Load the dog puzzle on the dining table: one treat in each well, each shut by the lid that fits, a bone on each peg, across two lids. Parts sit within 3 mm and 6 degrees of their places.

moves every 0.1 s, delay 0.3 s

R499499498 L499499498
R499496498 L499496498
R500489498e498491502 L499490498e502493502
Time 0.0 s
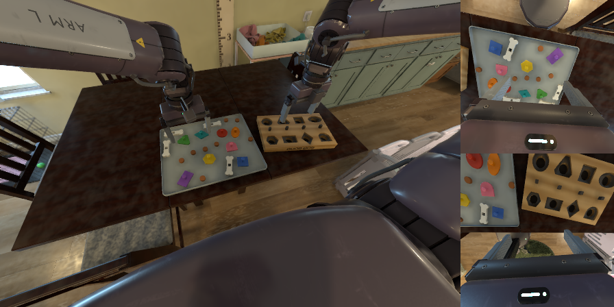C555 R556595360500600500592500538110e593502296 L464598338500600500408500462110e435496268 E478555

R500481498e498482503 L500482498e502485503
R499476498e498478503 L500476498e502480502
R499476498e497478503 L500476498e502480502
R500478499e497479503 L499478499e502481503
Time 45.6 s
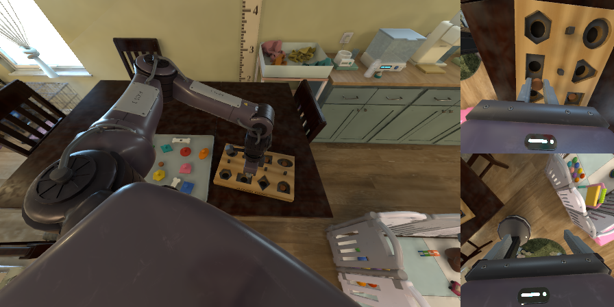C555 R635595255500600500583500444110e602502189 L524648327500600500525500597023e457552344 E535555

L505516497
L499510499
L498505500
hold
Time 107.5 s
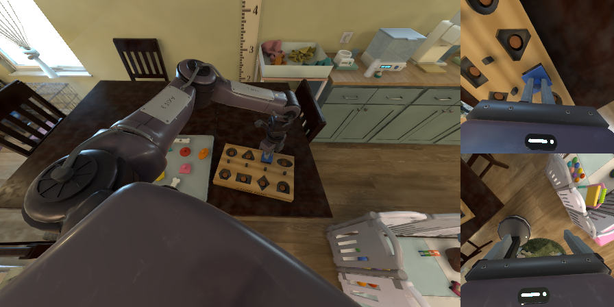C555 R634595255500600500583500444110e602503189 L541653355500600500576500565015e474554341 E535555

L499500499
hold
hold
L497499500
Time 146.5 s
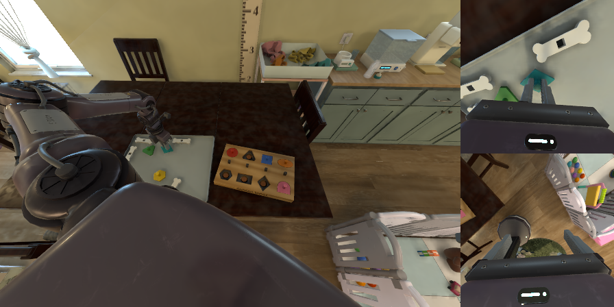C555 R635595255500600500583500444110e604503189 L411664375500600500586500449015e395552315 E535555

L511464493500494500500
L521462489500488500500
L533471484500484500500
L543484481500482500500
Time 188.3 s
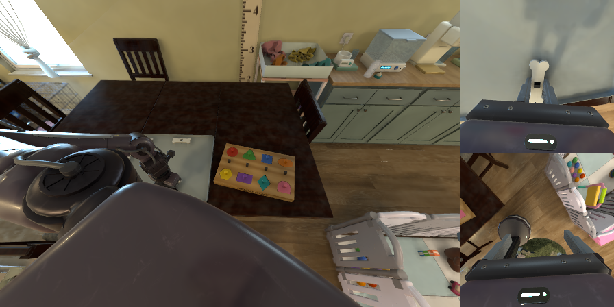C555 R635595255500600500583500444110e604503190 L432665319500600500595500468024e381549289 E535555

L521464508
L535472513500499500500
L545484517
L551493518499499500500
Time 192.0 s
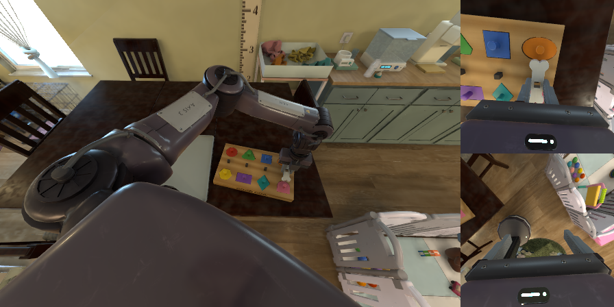C555 R634595255500600500583500444110e602503189 L558651334500600500597500477024e490554334 E535555

L498500500
L498501500
L498503500
L498504499
L498505499
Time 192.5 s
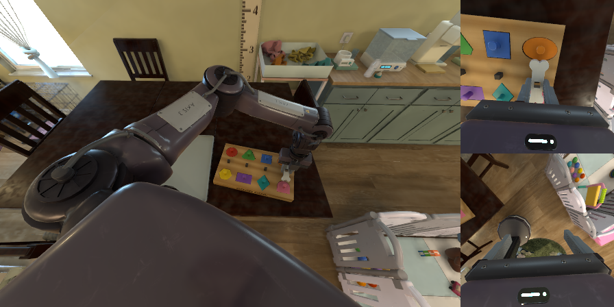C555 R634595255500600500583500444110e602503189 L558651334500600500597500477024e489554334 E535555

L499505500
L499504500
L498504499
L498505499
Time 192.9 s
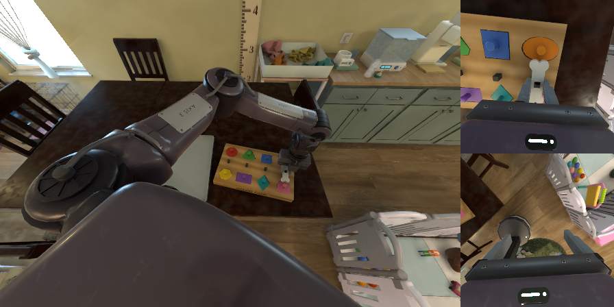C555 R634595255500600500583500444110e602503189 L558654335500600500597500477024e490555334 E535555

L498505499
L498504499
L498504500
hold
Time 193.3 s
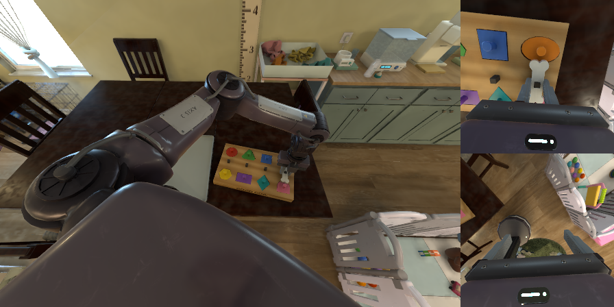C555 R634595255500600500583500444110e602503189 L558656334500600500597500477024e490556333 E535555

L499500499
hold
hold
L498499500500500500512
hold
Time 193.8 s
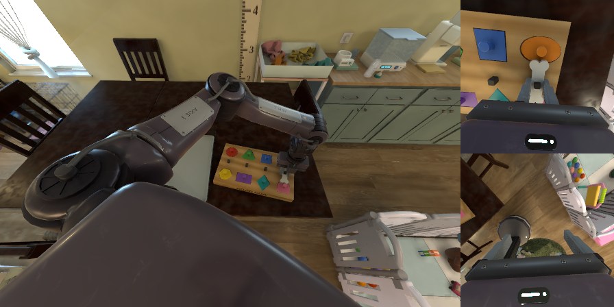C555 R634595255500600500583500444110e602503189 L558657334500600500597500477024e491557333 E535555

hold
hold
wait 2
L498498499
L497487500
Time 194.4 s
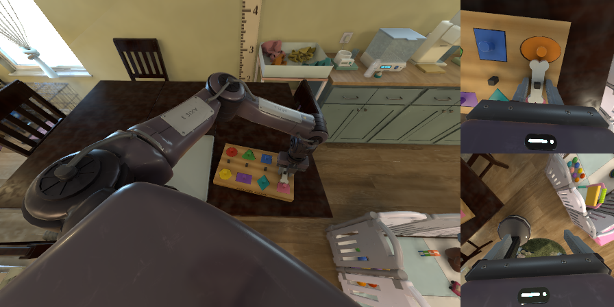C555 R634595255500600500583500444110e602503189 L558657334500600500597500477036e491557333 E535555

L492476502500499500500
L477476509500494500500
L461484515500488500500
L453491519500485500500e459495517
L451497520500483500500e458497514
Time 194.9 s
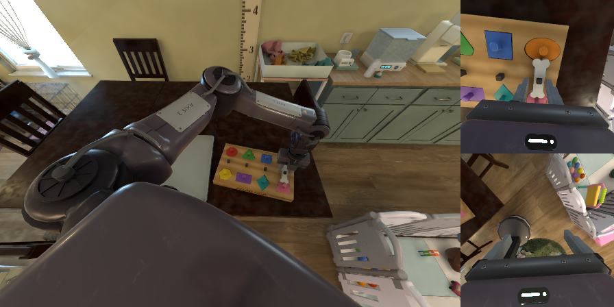C555 R634595255500600500583500444110e602503189 L554650336500600500598500481036e484553337 E535555

L451499520500483500500e456499510
L452499519500483500500e455500507
L452500519500483500500e457498504
L451501519500483500500
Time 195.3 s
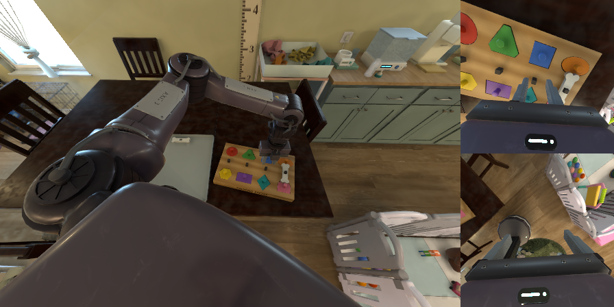C555 R635594255500600500583500444110e602502189 L534647344500600501600500505036e465551343 E535555

L451499520500483500500
L450500519499483500500
L451500520499483500500
L452500520500483500500
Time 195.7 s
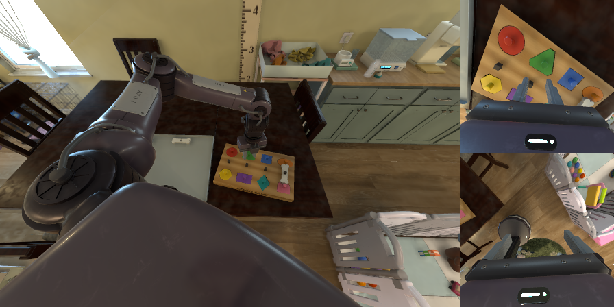C555 R635595255500600500583500444110e603503189 L510648354500600500594500534036e444551343 E535555

L452499519500483500500
L452499519500483501500
L452499520500483501500
L452499520500483500500e473497487
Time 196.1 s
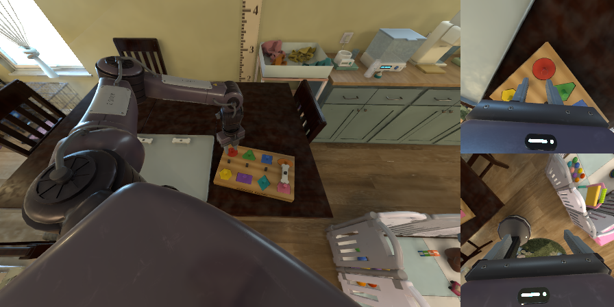C555 R635595255500600500583500444110e603503189 L492648362501600500584499555036e426551339 E535555

L452500519500483500500e476497487
L452500519501483500500e478500487
L452500519500483500500e481500487
L452499519500483500500
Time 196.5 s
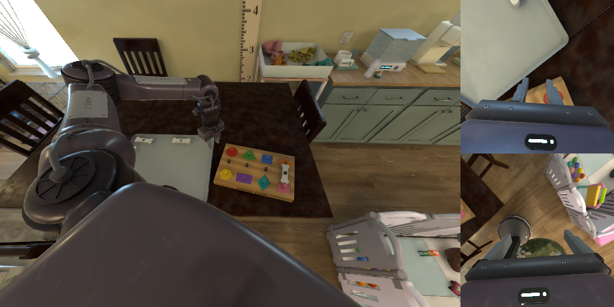C555 R635595255500600500583500444110e603503189 L471648371500600500566500575036e413551332 E535555

L452500519500483501500
L453502519500483501500
L454504518501483500500
L458507516501483500500
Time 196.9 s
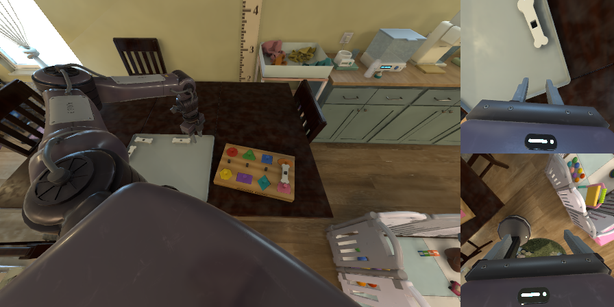C555 R635594255500600500583500444110e603503189 L449648379500600500545500590036e406551327 E535555

L467510513500483500500
L477512509500484500500
L487510505501485501500
L495508501500488501500
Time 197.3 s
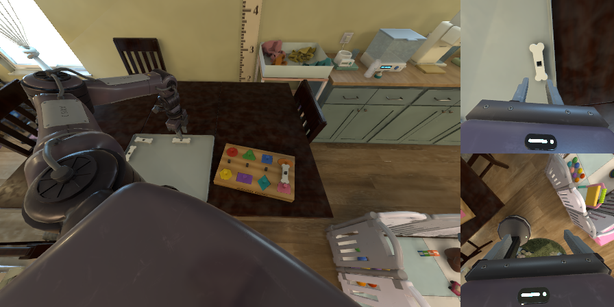C555 R635594255500600500583500444110e604503189 L432651386501600500520500598036e404552325 E535555

L499503499500493500500
hold
hold
L500499499
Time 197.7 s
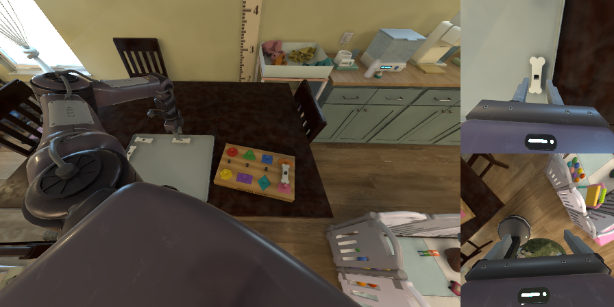C555 R635594255500600500583500444110e603503189 L428655388500600500502500600036e404553325 E535555

L501501499
L501508498
L500515498
L500518498
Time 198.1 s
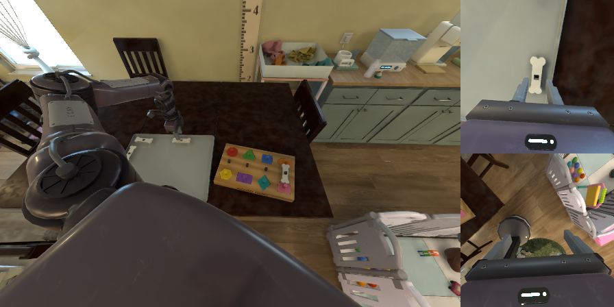C555 R635594255500600500583500444110e603503189 L428656388500600500502500600036e405553326 E535555

L501517498
L500512498
L500507498
hold
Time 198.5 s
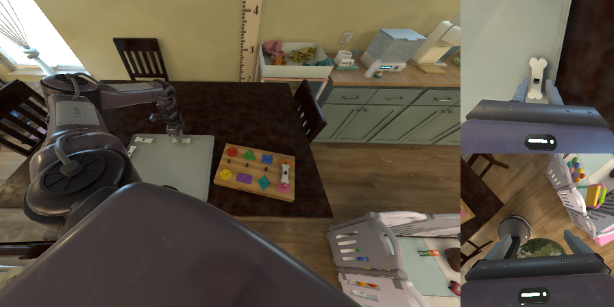C555 R635594255500600500583500444110e603503189 L428663388500600500502500600036e407555327 E535555

hold
hold
hold
hold
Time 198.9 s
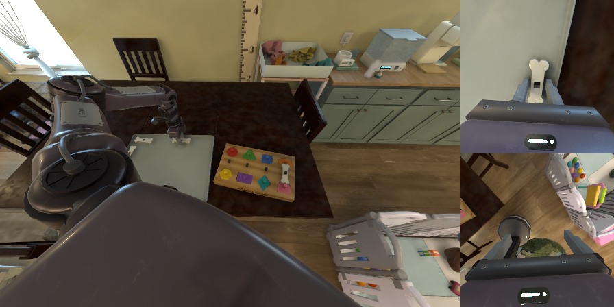C555 R635594255500600500583500444110e603503189 L428665388500600500502500600036e407556328 E535555

L501499499
hold
hold
L500499498
hold
L500499498500500500485
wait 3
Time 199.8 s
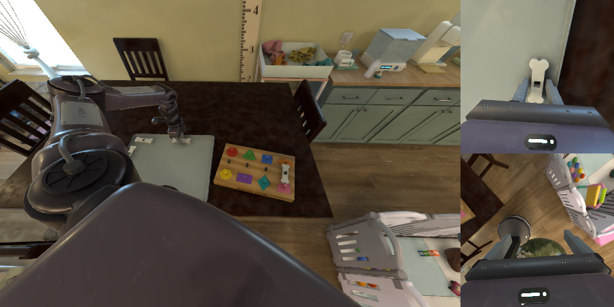C555 R635594255500600500583500444110e603503189 L428665387500600500502500600036e407556328 E535555

hold
hold
L500496499
L500485499501500500495
L502473498501501500500
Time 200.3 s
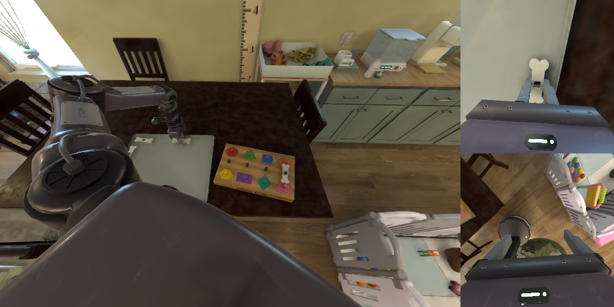C555 R635594255500600500583500444110e603503189 L428665387500600500502500600024e407556328 E535555

L509466494500506500500
L517464490500512500500
L528472486500516500500
L536482483499518500500e504494505
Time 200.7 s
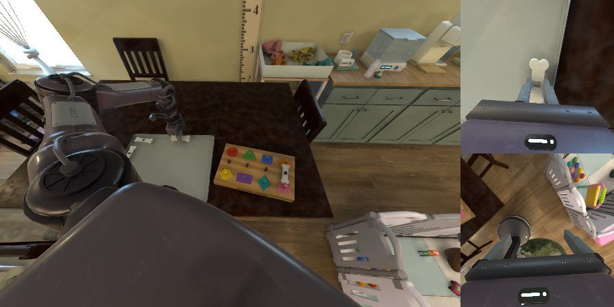C555 R635594255500600500583500444110e603503189 L430655387500600501506499600024e404553325 E535555

L540491482499519500500e509496509
L541497481500519500500e510498509
L541500479500518500500e512499510
L541499480500518500500
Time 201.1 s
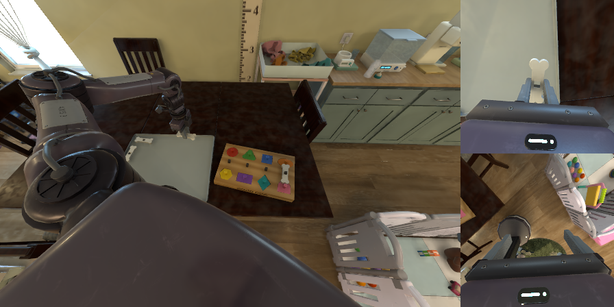C555 R635595255500600500583500444110e603503189 L445647381500600500532500595024e404551325 E535555

L540499480500519500500
L540499480500519500500
L540499480500518500500
L541499480500518499500
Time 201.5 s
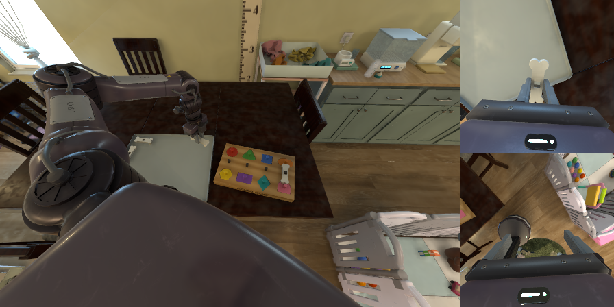C555 R635594255500600500583500444110e603503189 L463647372500600500557500582024e409550329 E535555

L541499480500519499500
L540499481500519500500e531498516
L539500481500518500500e533498515
L540499481500518500500e534500513
